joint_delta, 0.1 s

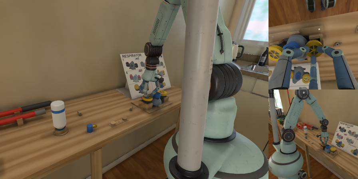R joints 16 15 129 5 27 -73, 329 -105 85, 0 -1 -100, 61 79 -1, 24, tips 0 -21 146, 18 10 146, -17 10 145. Torso joints 254. Base. Camera -208 497 438, 68 -62 -38, -65 -76 8

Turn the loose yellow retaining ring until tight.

R501507497509501795478t500509496i490495496m510493495 B500500500
